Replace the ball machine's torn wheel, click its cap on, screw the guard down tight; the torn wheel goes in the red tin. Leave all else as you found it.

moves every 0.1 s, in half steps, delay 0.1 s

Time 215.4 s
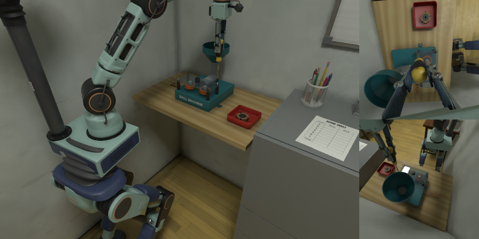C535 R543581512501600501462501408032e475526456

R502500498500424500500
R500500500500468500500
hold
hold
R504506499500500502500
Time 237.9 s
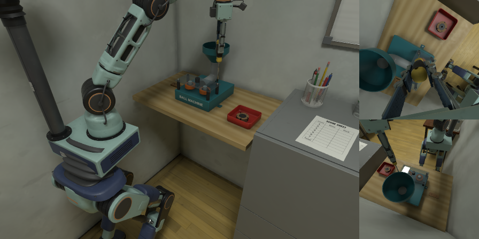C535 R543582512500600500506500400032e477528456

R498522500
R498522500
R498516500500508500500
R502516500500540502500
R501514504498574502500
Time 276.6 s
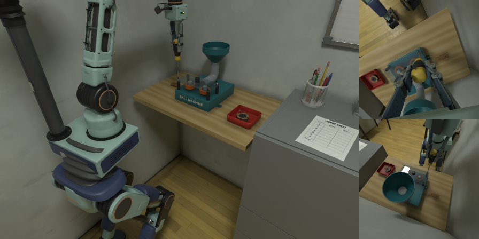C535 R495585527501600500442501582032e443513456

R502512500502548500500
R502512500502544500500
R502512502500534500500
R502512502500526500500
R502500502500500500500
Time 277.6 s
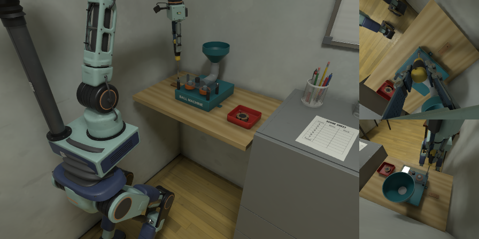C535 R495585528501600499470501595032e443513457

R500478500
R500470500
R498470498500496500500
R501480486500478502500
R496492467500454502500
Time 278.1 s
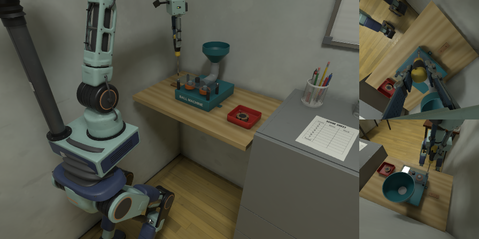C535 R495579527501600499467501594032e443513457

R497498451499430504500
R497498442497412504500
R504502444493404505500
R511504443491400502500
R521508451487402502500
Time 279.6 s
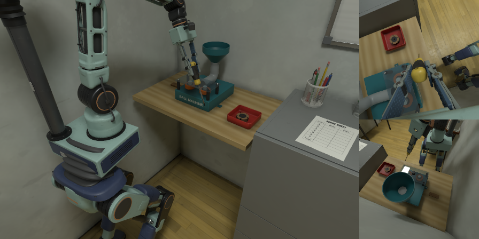C535 R513600487530591472431501428032e437509444

R524558468486486485500
R514548478492490490500
R508536489
R504518499
hold
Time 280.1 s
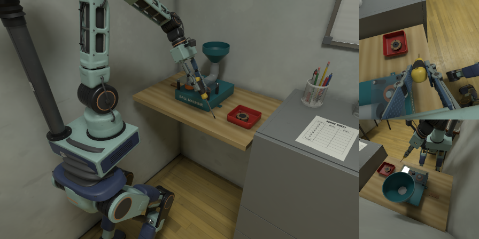C535 R518614481541585467438500421032e439510446

hold
R500500500
R496504501498500498500
R493516505497500495500
R490528508495500493500
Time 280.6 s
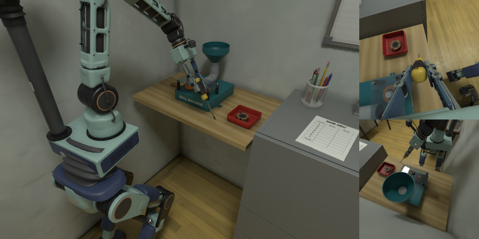C535 R518614481542584467438500421032e439510447

R491534506495500493500
R490534510495500493500
R483532513495500493500
R478532520493500493500
R469540525492500490500
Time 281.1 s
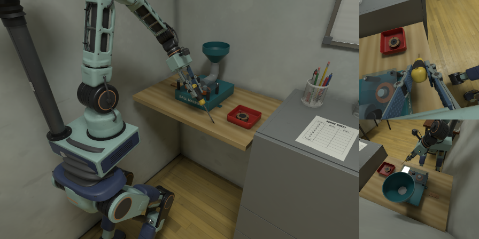C535 R515623484548579463438500421032e442512453

R467550526493500493500
R469558525493502493500
R472562521493502493500
R474564518493500493500
R481562517493500493500
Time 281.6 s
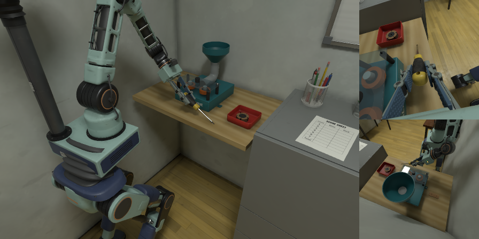C535 R506637490556570455438500422031e446518469

R487556514495500495500
R490550508497500495500
R493536505498498498500
R498524502500498500500
R500512502
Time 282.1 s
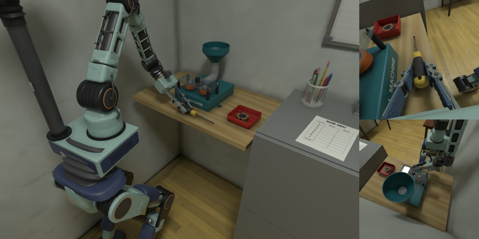C535 R503650493561563451438500422031e448528485

hold
hold
R500502500502500500515
hold
R500500500
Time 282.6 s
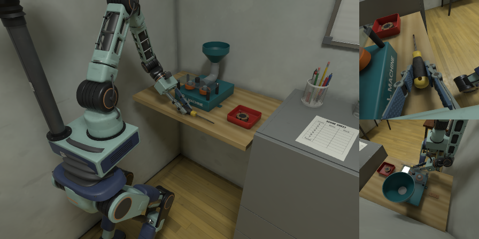C535 R503651493561563452438500422035e448529486

hold
hold
hold
R493476507
R486448510500500502506
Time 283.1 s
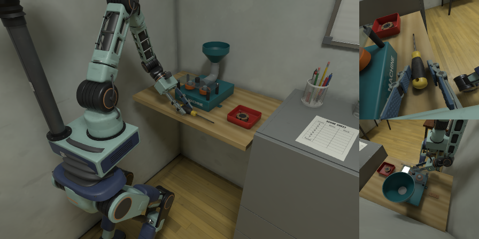C535 R503650493560564452438500422046e448529486

R483420505502500502500
R487404495503500505513
R489394484503500505500
R493394474503500507509
R495404473503502507500
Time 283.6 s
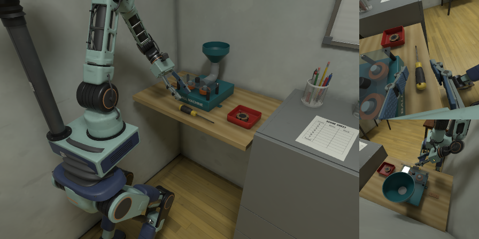C535 R499626492558567454438500421062e441517469

R496416477503502505504
R497440485501502504500
R498460489502502502500
R499480494
hold
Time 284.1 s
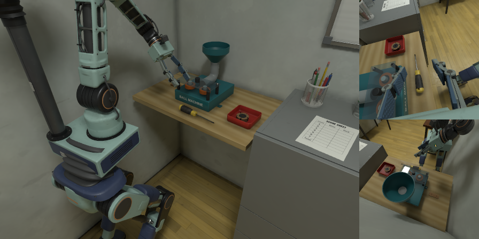C535 R498609487555571456438500422070e434510450

R500500500498500500500
hold
hold
hold
hold
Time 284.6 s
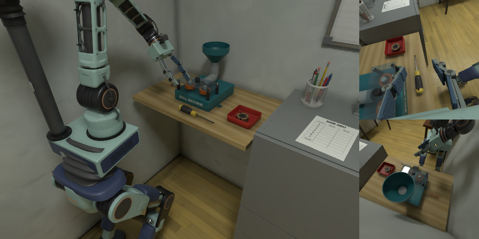C535 R498608487555571456438500422070e434510450

hold
hold
hold
hold
hold
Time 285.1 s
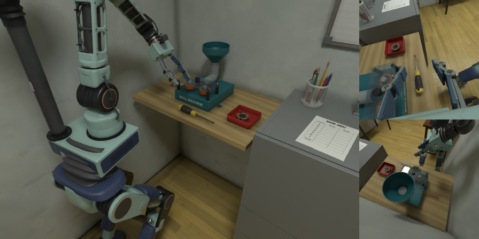C535 R498608487555571456438500422070e434510450

done
